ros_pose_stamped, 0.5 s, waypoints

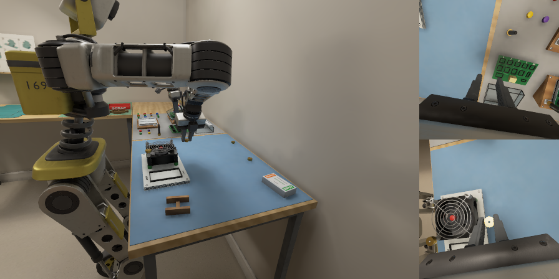R 355 9 115, -5 42 -91, 100 10 -1, 19. L 372 350 151, 14 0 -99, -2 100 0, 31. Base. Camera 190 -723 399, 32 88 -36, 94 -33 5
right_pose: {position: {x: 0.3548, y: 0.0092, z: 0.1151}, orientation: {x: -0.657, y: -0.723, z: -0.139, w: 0.163}}
right_gripper: {position: 0.0193}
left_pose: {position: {x: 0.3718, y: 0.3501, z: 0.1515}, orientation: {x: -0.009, y: 0.997, z: 0.000, w: 0.071}}
left_gripper: {position: 0.0312}
base: {forward: 0.0000, left: 0.0000, turn_left: 0.000}

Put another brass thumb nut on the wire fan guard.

right_pose: {position: {x: 0.2413, y: 0.0586, z: 0.1339}, orientation: {x: -0.527, y: -0.813, z: -0.130, w: 0.212}}
right_gripper: {position: 0.0000}
left_pose: {position: {x: 0.3718, y: 0.3501, z: 0.1516}, orientation: {x: -0.009, y: 0.997, z: 0.000, w: 0.071}}
